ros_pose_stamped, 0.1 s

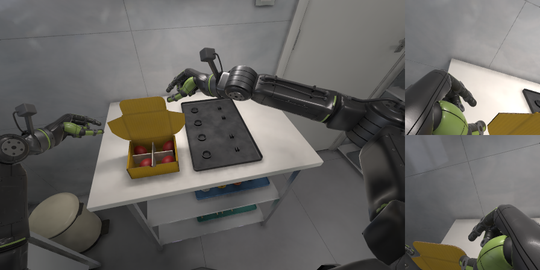R 580 -32 1062, 12 81 -57, 99 -6 13, 14, tips 15 26 125, 16 67 126, 6 43 74, -10 40 66, -21 39 60. L 597 216 961, 24 -80 -55, -96 -29 1, 14, tips 15 -26 125, 15 -67 125, 6 -44 75, -10 -40 66, -21 -39 60. Base. Head -13 46. Camera 102 -18 1371, 67 -16 -72, -23 -97 0
right_pose: {position: {x: 0.5805, y: -0.0321, z: 1.0620}, orientation: {x: -0.622, y: -0.630, z: -0.377, w: 0.274}}
right_gripper: {position: 0.0138}
right_thumb: {thumb_x: 0.0153, thumb_y: 0.0263, thumb_z: 0.1247}
right_index: {index_x: 0.0156, index_y: 0.0671, index_z: 0.1255}
right_middle: {middle_x: 0.0063, middle_y: 0.0431, middle_z: 0.0744}
right_ring: {ring_x: -0.0098, ring_y: 0.0402, ring_z: 0.0665}
right_little: {little_x: -0.0213, little_y: 0.0389, little_z: 0.0598}
left_pose: {position: {x: 0.5969, y: 0.2157, z: 0.9610}, orientation: {x: 0.709, y: -0.523, z: 0.378, w: 0.285}}
left_gripper: {position: 0.0139}
left_thumb: {thumb_x: 0.0151, thumb_y: -0.0262, thumb_z: 0.1247}
left_index: {index_x: 0.0150, index_y: -0.0666, index_z: 0.1255}
left_middle: {middle_x: 0.0065, middle_y: -0.0436, middle_z: 0.0745}
left_ring: {ring_x: -0.0097, ring_y: -0.0402, ring_z: 0.0658}
left_little: {little_x: -0.0209, little_y: -0.0395, little_z: 0.0598}
base: {forward: 0.0000, left: 0.0000, turn_left: 0.000}
head: {pan: -0.231, tilt: 0.803}

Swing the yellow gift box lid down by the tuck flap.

right_pose: {position: {x: 0.5808, y: -0.0291, z: 1.0595}, orientation: {x: -0.622, y: -0.630, z: -0.377, w: 0.274}}
right_gripper: {position: 0.0115}
right_thumb: {thumb_x: 0.0154, thumb_y: 0.0298, thumb_z: 0.1247}
right_index: {index_x: 0.0155, index_y: 0.0648, index_z: 0.1255}
right_ring: {ring_x: -0.0098, ring_y: 0.0402, ring_z: 0.0666}
right_little: {little_x: -0.0210, little_y: 0.0389, little_z: 0.0599}
left_pose: {position: {x: 0.5969, y: 0.2156, z: 0.9610}, orientation: {x: 0.709, y: -0.523, z: 0.378, w: 0.285}}
left_thumb: {thumb_x: 0.0148, thumb_y: -0.0262, thumb_z: 0.1247}
left_index: {index_x: 0.0148, index_y: -0.0671, index_z: 0.1255}
left_middle: {middle_x: 0.0065, middle_y: -0.0435, middle_z: 0.0746}
left_ring: {ring_x: -0.0097, ring_y: -0.0401, ring_z: 0.0662}
left_little: {little_x: -0.0206, little_y: -0.0395, little_z: 0.0600}
base: {forward: 0.0001, left: 0.0000, turn_left: 0.000}
